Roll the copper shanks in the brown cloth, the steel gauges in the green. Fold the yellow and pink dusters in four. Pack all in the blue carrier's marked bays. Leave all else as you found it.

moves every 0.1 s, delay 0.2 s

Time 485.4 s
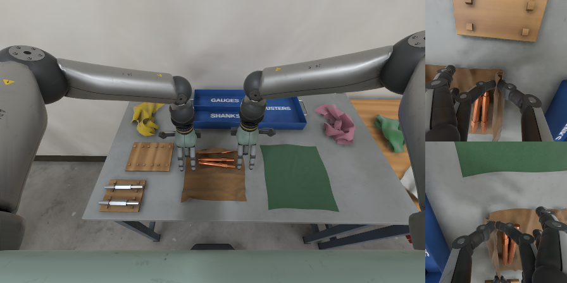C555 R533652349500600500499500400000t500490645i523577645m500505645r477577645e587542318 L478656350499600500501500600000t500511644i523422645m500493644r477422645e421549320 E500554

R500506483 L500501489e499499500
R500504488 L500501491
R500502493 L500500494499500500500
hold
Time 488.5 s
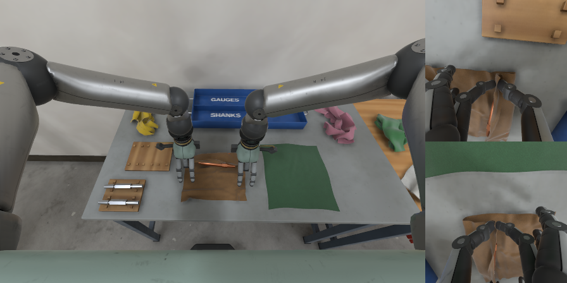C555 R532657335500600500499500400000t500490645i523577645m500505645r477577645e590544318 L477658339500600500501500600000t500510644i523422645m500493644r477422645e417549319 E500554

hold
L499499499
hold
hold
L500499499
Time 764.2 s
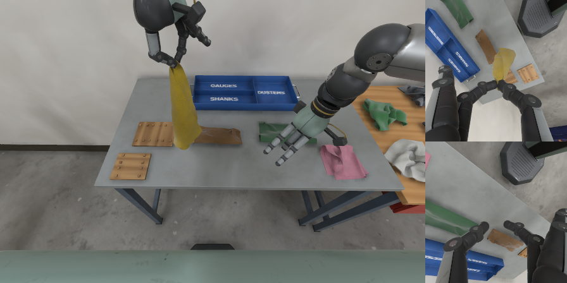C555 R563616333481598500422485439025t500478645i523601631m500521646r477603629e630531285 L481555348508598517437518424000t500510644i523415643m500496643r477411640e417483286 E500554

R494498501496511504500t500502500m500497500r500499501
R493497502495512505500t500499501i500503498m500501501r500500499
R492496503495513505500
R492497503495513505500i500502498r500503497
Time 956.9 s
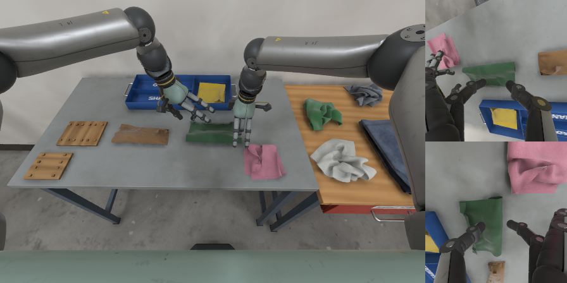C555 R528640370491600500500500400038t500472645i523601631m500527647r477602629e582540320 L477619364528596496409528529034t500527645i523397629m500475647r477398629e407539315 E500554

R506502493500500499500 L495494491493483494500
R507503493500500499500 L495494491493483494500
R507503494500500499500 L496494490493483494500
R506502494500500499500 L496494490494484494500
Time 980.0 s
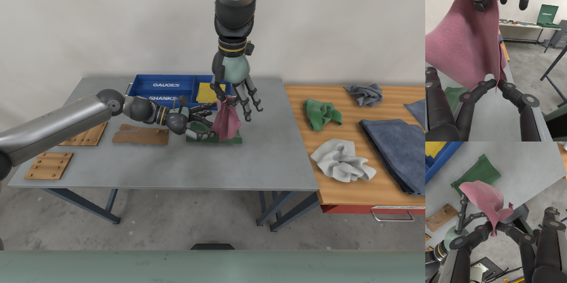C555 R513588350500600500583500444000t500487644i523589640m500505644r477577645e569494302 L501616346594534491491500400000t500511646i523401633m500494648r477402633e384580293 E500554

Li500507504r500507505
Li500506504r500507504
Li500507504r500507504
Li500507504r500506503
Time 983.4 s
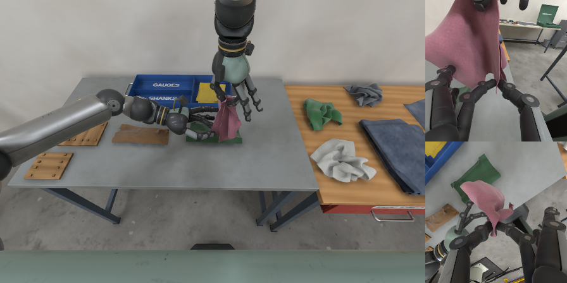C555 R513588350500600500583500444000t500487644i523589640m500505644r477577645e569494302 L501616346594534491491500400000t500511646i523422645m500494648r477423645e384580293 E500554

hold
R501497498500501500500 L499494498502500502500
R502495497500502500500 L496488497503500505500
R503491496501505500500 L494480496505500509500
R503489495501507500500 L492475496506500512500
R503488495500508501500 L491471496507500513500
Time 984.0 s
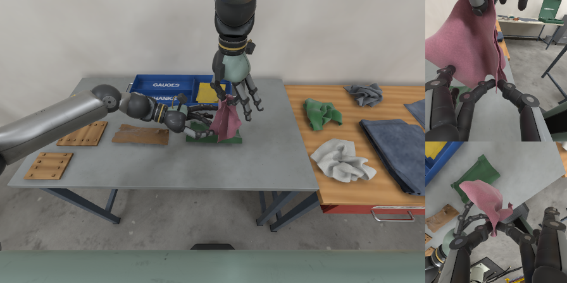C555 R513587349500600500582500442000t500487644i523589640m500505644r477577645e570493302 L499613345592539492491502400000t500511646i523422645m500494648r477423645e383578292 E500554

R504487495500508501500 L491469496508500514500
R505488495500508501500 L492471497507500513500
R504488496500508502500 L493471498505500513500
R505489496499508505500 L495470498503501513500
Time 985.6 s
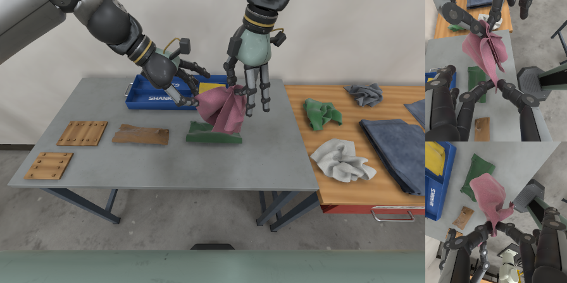C555 R517574346483598500557510419000t500487644i523589640m500505644r477577645e588494297 L490580344562579501484513402000t500511646i523422645m500493648r477423645e387544303 E500554

R501498498500500501500t500509497i500503498m500490496r500507497 L500498499500500501500
R501497498500501501500t500503499i500509493m500501500r500516491 L500497499
R502497499t500497500i500508494m500509502r500518489 L500496499500500502500
R502497499500501501500t500499500m500507502 L500496499500500502500e503489501
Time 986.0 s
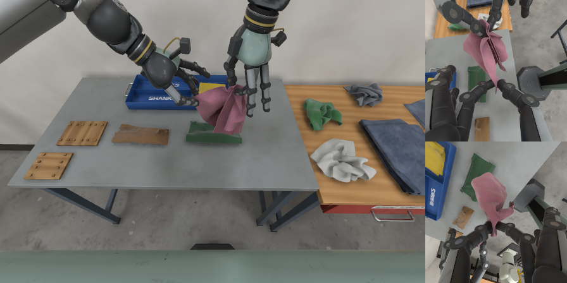C555 R517573346482598500557511419001t500487645i523590639m500505645r477581644e589494297 L490580344561579501484513402000t500511646i523422645m500493648r477423645e387543303 E500554

R502497499500502501500t500495501i500505496m500510502r500512491 L500496499500500502500e502487500
R502497498500502501500t500498501m500504501 L499495499500500502500e503487500
R502497498499502501500t500495500i500504497m500505500 L499494499500500503500e503488501
R503498499499502502500t500498500i500504497m500501500 L499493500500500503500e506487502
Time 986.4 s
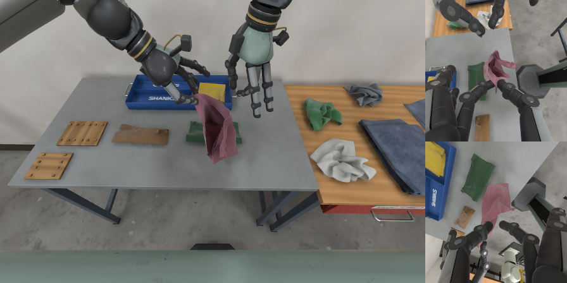C555 R518573346481598500555511417012t500485645i523596635m500514647r477600632e590494296 L489579344559581500484512402000t500511646i523422645m500493648r477423645e388540303 E500554

R505500499499503503500t500495500i500504496m500504500 L499493500501500504500e506486502
R507502499499503504500t500498500i500504496m500501500 L499491500501500505500e507481501
R511505498499504506500t500496500m500504500 L499489499502500507500e510476501
R516508498498506509500t500499500m500501500 L498485500502500509500e513470500
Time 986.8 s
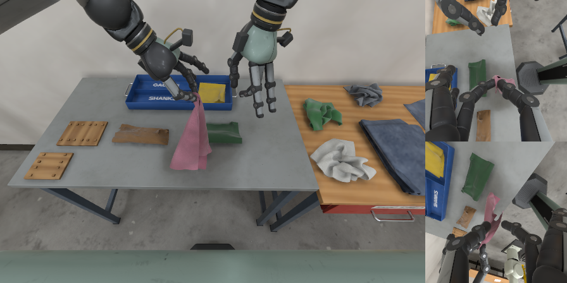C555 R519572346477597499551511415019t500481645i523599633m500518647r477602630e593495296 L488576344554584501483512402000t500511646i523422645m500493648r477423645e390534303 E500554

R520512498496508512500t500496500m500504500 L497482500503500511500e518463499
R523514498496508513500t500499500m500501500 L497481500503500512500e520461497
R521515498496509514500t500496500m500504500 L497481501503500512500e522462496
R518516498496509514500t500499500m500501500 L496481501503500512500e524464495
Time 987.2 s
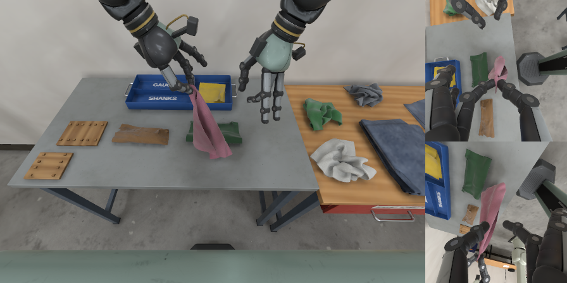C555 R526577346463593498541514410024t500478645i523599633m500520647r477602630e606503294 L487570345542591504481513403000t500511646i523422645m500493648r477423645e395521302 E500554

R514517498496509514500t500497500m500503500 L495484501503500511500e523468494
R508516498496509513500 L496487500503500509500e520475495
R502516497496508513500 L496489500503500508500e518480495
R498518497496508514500 L496491500502501507500e517482495
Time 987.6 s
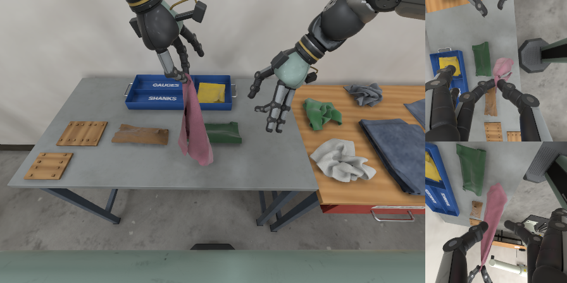C555 R532584346444583499525516404029t500476645i523599633m500523647r477602629e622517288 L484562346527596508479514403000t500511646i523422645m500493648r477423645e403505300 E500554

R496520497496509514500t500499500 L497492501502501506500e515484495
R495522496495510515500 L497492501502500506500e515485495
R493523495495510516500 L497493500501500506500e515486495
R492524495496509516500m500501500 L498492500501500505500e515486494
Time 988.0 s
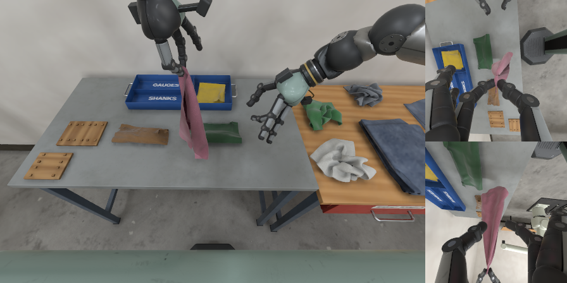C555 R532592345429570503509513401032t500474645i523599633m500524647r477602629e631530283 L483559347517598511477515404000t500510646i523422645m500493648r477423645e410497297 E500554

R491523496496509515500 L498493500502500505500e514487494
R491521496496508513500 L497495500502500504500e512489495
R492519495497507512500 L497495500501500504500e511491495
R493515496498507510500t500499500 L497496500501501503500e511492495
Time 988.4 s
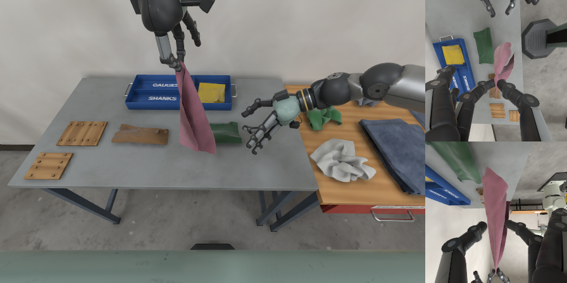C555 R528603344415552509493506400033t500474645i523599633m500525647r477602629e636543279 L482556348509599513476515404000t500510646i523422645m500493648r477423645e415490294 E500554

R495511497498505507500 L498497499e508493495
R496507498499503504500 L499497499501500501500e506494496
R497503498500501502500 L498499499e504497499
R498501498500500501500
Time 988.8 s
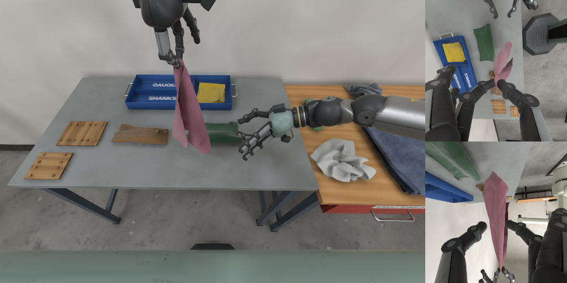C555 R526609343410542515484501401034t500474645i523599633m500525647r477602629e637550276 L482554348505599514475515404000t500510646i523422645m500493648r477423645e419486291 E500554

hold
hold
L499499498
hold
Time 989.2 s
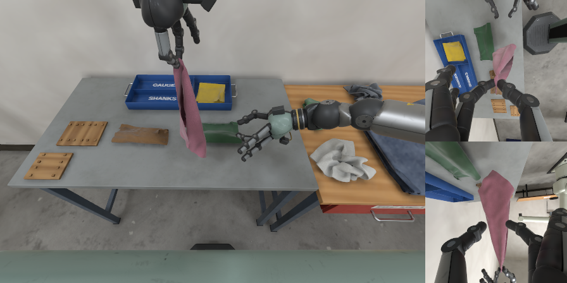C555 R526609343410540515483500401034t500473645i523599633m500525647r477602629e638551276 L481555348505599514475515404000t500510646i523422645m500493648r477423645e420486291 E500554

L498499498
R497498499 L497499498
hold
R498499499
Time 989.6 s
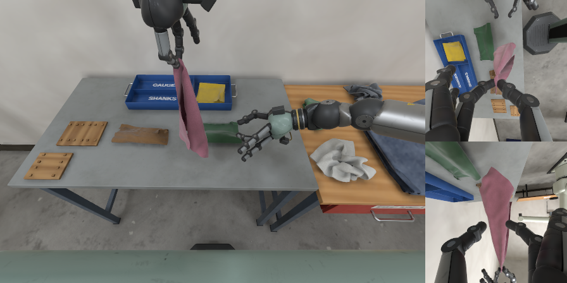C555 R526609343410540515483500401034t500473645i523599633m500525647r477602629e638551276 L481555348505599514475515404000t500510646i523422645m500493648r477423645e419486291 E500554

hold
hold
hold
hold
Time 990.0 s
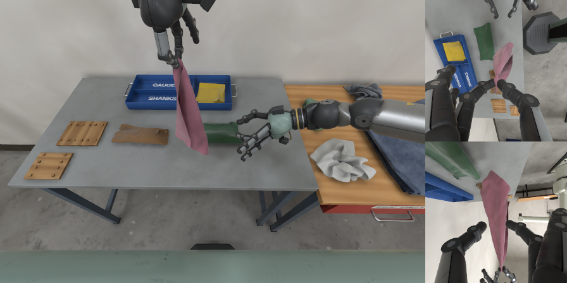C555 R525609343410540515484500401034t500473645i523599633m500525647r477602629e637551277 L481555348505599514475515404000t500510646i523422645m500493648r477423645e419486290 E500554

hold
hold
hold
hold
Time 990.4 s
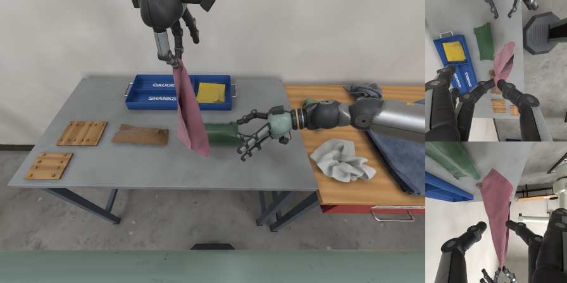C555 R525609343410540515484500401034t500473645i523599633m500525647r477602629e637551277 L481555348505599514475515404000t500510646i523422645m500493648r477423645e419486290 E500554

hold
hold
hold
hold
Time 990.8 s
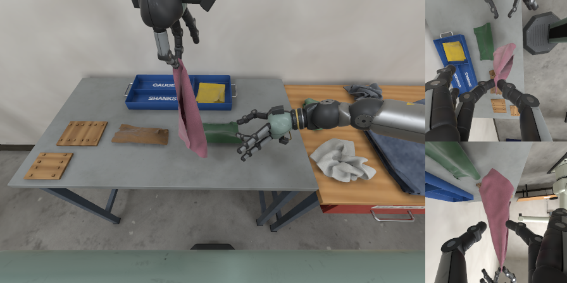C555 R525609343410540515484500401034t500473645i523599633m500525647r477602629e637551277 L481555348505599514475515404000t500510646i523422645m500493648r477423645e419486290 E500554

hold
hold
hold
hold
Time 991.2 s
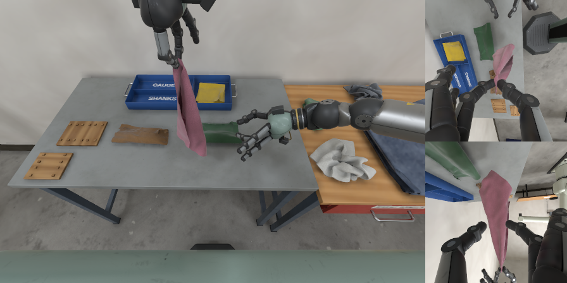C555 R525609343410540515484500401034t500473645i523599633m500525647r477602629e637551277 L481555348505599514475515404000t500510646i523422645m500493648r477423645e419486290 E500554

hold
hold
hold
hold
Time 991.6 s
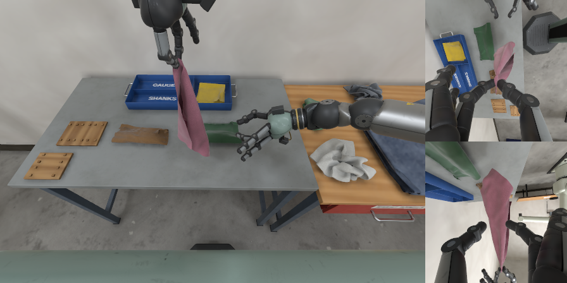C555 R525609343410540515484500401034t500473645i523599633m500525647r477602629e637551277 L481555348505599514475515404000t500510646i523422645m500493648r477423645e419486290 E500554

hold
hold
hold
hold
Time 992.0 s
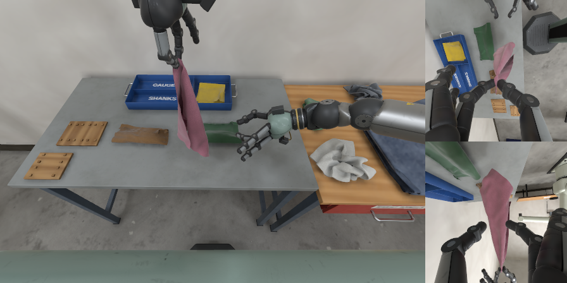C555 R525609343410540515484500401034t500473645i523599633m500525647r477602629e637551277 L481555348505599514475515404000t500510646i523422645m500493648r477423645e419486290 E500554

hold
hold
hold
hold
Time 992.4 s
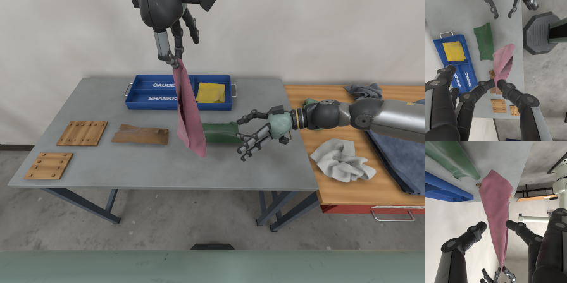C555 R525609343410540515484500401034t500473645i523599633m500525647r477602629e637551277 L481555348505599514475515404000t500510646i523422645m500493648r477423645e419486290 E500554

hold
hold
hold
hold
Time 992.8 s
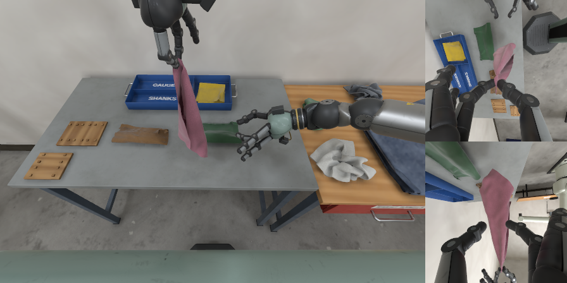C555 R525609343410540515484500401034t500473645i523599633m500525647r477602629e637551277 L481555348505599514475515404000t500510646i523422645m500493648r477423645e419486290 E500554

hold
hold
hold
hold
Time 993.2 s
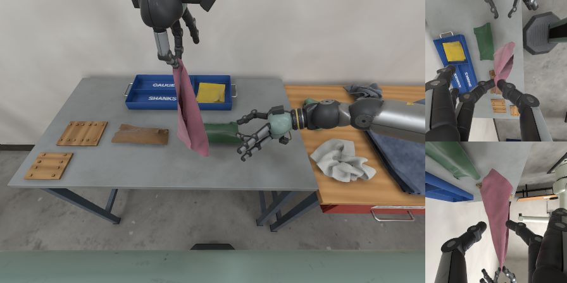C555 R525609343410540515484500401034t500473645i523599633m500525647r477602629e637551277 L481555348505599514475515404000t500510646i523422645m500493648r477423645e419486290 E500554

hold
hold
hold
hold
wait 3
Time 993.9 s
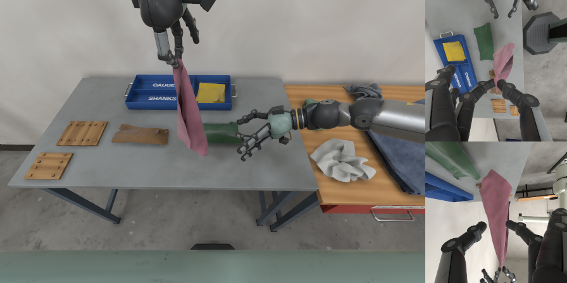C555 R525609343410540515484500401034t500473645i523599633m500525647r477602629e637551277 L481555348505599514475515404000t500510646i523422645m500493648r477423645e419486290 E500554

hold
hold
hold
hold
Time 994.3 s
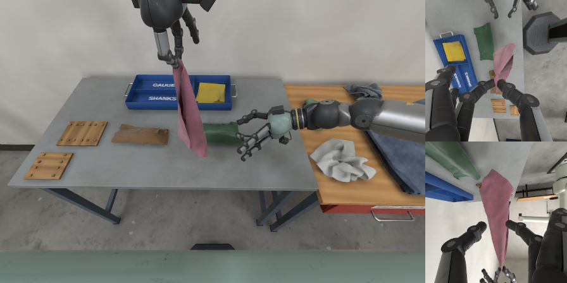C555 R525609343410540515484500401034t500473645i523599633m500525647r477602629e637551277 L481555348505599514475515404000t500510646i523422645m500493648r477423645e419486290 E500554

hold
L498500498500501500500
L498500498500502500500e503496497
L498499499500504500500e504494495
L499498498500506500500e503496496
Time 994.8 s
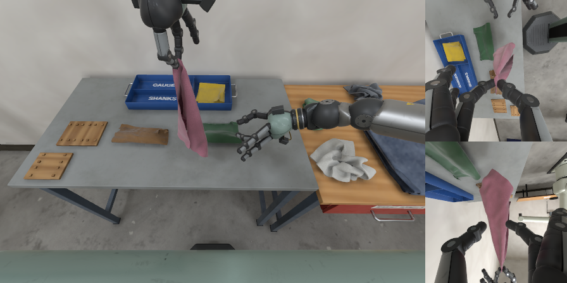C555 R525609343410540515484500401034t500473645i523599633m500525647r477602629e637551277 L481555348505599514474515405000t500510646i523422645m500493648r477423645e419486290 E500554

L499499498500507500500
L499500499500509499500
L498500499500510499500
L498500499500512500500
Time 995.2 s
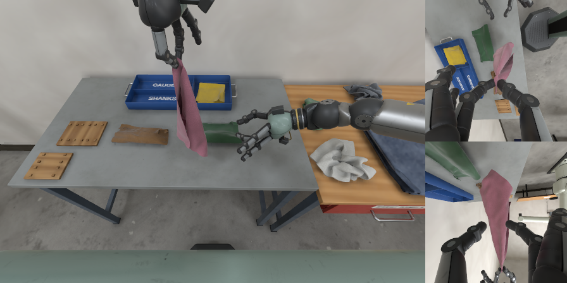C555 R525609343410540515484500401034t500473645i523599633m500525647r477602629e637551277 L481555348506599514465515407000t500510646i523422645m500493648r477423645e420484288 E500554

L498499499500513500500
L499499498500514500500e501498498
L499499498500516500500
L498499499500517500500
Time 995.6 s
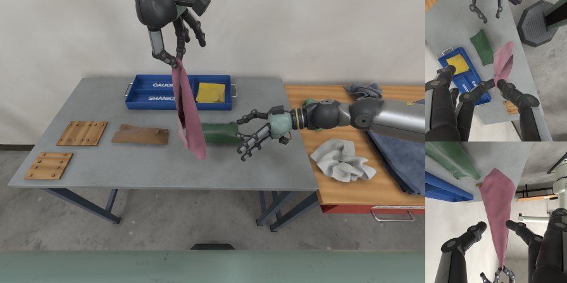C555 R525609343410540515484500401034t500473645i523599633m500525647r477602629e638551277 L481555348509599512449515416000t500510646i523422645m500493648r477423645e418484288 E500554

L498499499500517499500
L498499499500517499500
L498499499500517500500
L499499499500518500500
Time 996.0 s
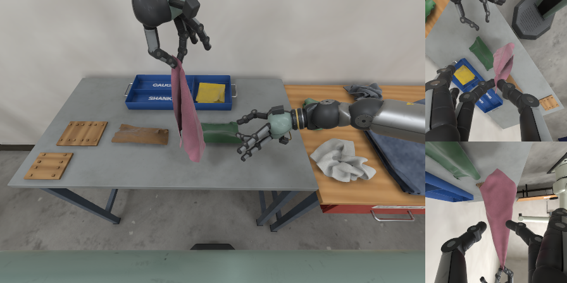C555 R525609343410540515483500401034t500473645i523599633m500525647r477602629e637551277 L481555348512599509429515432000t500510646i523422645m500493648r477423645e418483287 E500554

L499499499500519500500
L499499499500519500500
L499499499500519500500
L499500499500518499500
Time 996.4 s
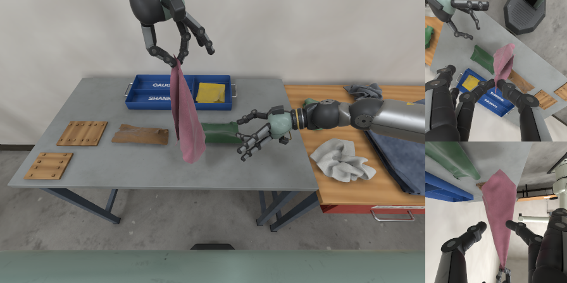C555 R525609343410540515484500401034t500473645i523599633m500525647r477602629e637551277 L481555348513599505412514454000t500510646i523422645m500493648r477423645e418483287 E500554

L498500499500518499500
L498500498500518500500
L499499499500517500500
L499499499500516500500
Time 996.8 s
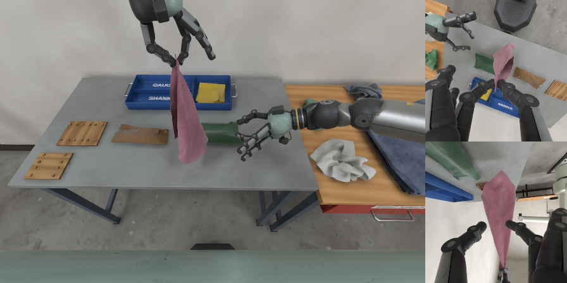C555 R525609343410540515484500401034t500473645i523599633m500525647r477602629e637551277 L481555348515599501403515480000t500510646i523422645m500493648r477423645e420482287 E500554

L499499499500516500500
L499499498500516500500
L499499499500516500500
L498499499501516499500e506502505
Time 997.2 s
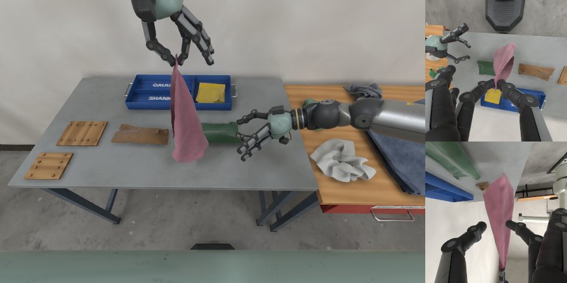C555 R525609343410540515484500401034t500473645i523599633m500525647r477602629e637551277 L481555348514599497401514505000t500510646i523422645m500493648r477423645e423481286 E500554

L499499499501516499500
L498500499500516500500
L499500499500516500500e511499504
L500499498500516500500
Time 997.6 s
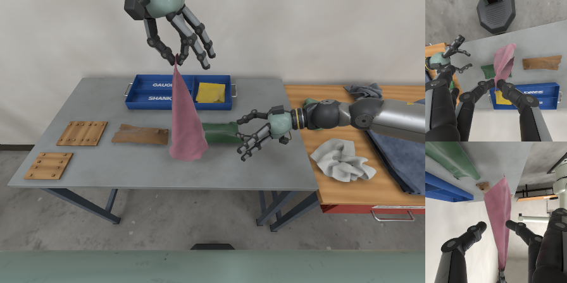C555 R525609343410540515483500401034t500473645i523599633m500525647r477602629e638551276 L481554348514599494406515530000t500510646i523422645m500493648r477423645e425481287 E500554

L499499498500517500500e510502506
L498499499500517500500
L498500499500517500500
L499500499500518500500
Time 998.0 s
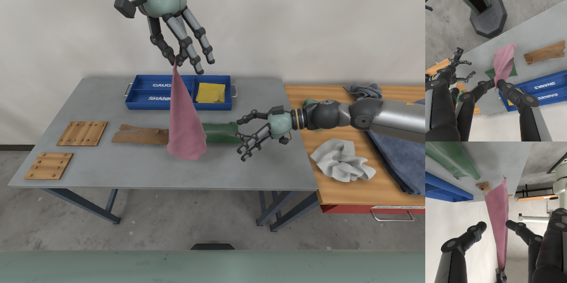C555 R525609343410540515484500401034t500473645i523599633m500525647r477602629e637551277 L481555348512599491416515553000t500510646i523422645m500493648r477423645e428481288 E500554

R499499498 L499499498500517500500e512501503
L499499498500517500500
L499499499500517500500
L499499499500517500500
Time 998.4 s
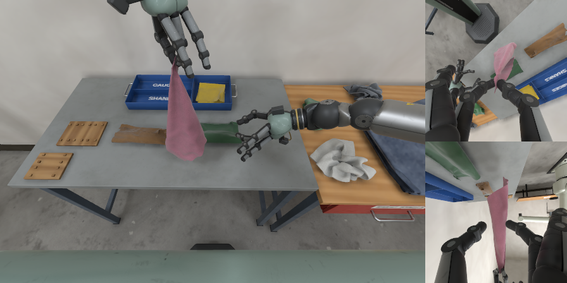C555 R525609343410540515484500401034t500473645i523599633m500525647r477602629e637551277 L481555348509599488433515573000t500510646i523422645m500493648r477423645e433480288 E500554

L499499498500517499500e511502503
L499500498501517499500
L499500499500517500500
L499499499500517500500e514501502
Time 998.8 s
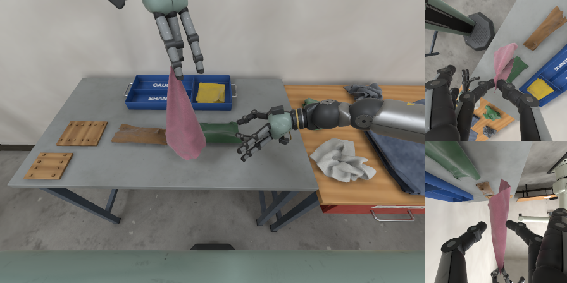C555 R525609343410540515484500401034t500473645i523599633m500525647r477602629e637551277 L481554348506599486454515588000t500510646i523422645m500493648r477423645e438479287 E500554

L499499498500517500500
L499500499500516500500
L499500498500510500500
hold
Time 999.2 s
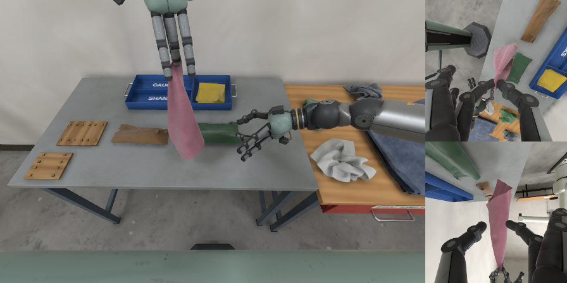C555 R525609343410540515484500401034t500473645i523599633m500525647r477602629e637551276 L481554348502599485478515596000t500510646i523422645m500493648r477423645e442479287 E500554

hold
L498499499
hold
hold
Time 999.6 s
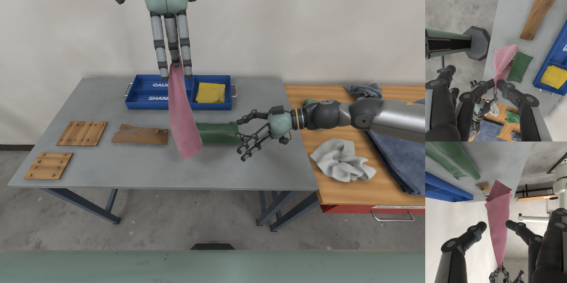C555 R525609343410540515484500401034t500473645i523599633m500525647r477602629e637551276 L481555348501599484484516598000t500510646i523422645m500493648r477423645e444478286 E500554

L499499498501506500500
L499499498501513500500e508502503
L499499498500517500500
L499500499500517500500
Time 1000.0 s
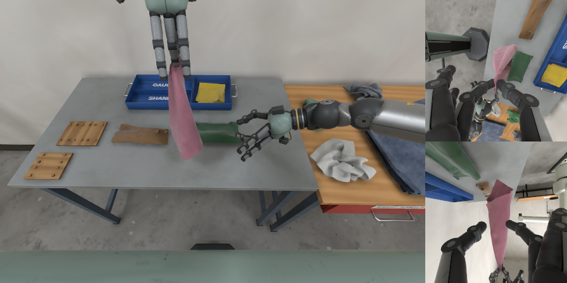C555 R525609343410540515484500401034t500473645i523599633m500525647r477602629e637551276 L481554348500599485490515598000t500510646i523422645m500494648r477423645e444478286 E500554

L499500499500517500500e510501501
L499500498500518500500
L499500498500518500500
L499499498500517500500e508501501
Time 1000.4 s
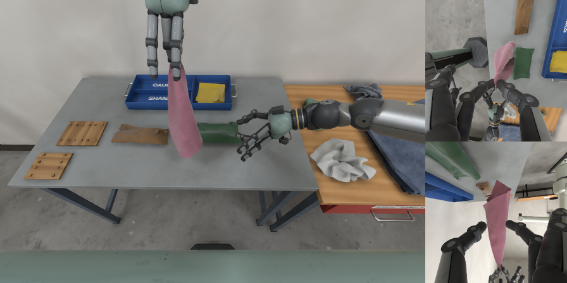C555 R525609343410540515484500401034t500473645i523599633m500525647r477602629e637551276 L481555348496599485517515597000t500510646i523422645m500493648r477423645e448478286 E500554

L499499498500517499500
L499500499500517499500
L498500499500517500500e507502500
L499499498500517500500
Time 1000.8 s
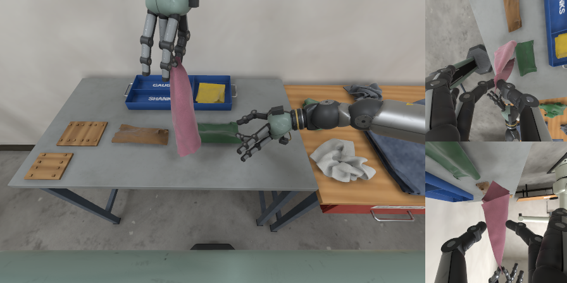C555 R525609343410540515483500401034t500473645i523599633m500525647r477602629e637551277 L481555348493599487542515590000t500510646i523422645m500494648r477423645e450478285 E500554

L500499498500517500500e505503502
L499499498500517500500
L498499498500516500500
L498499498501516500500e501501501
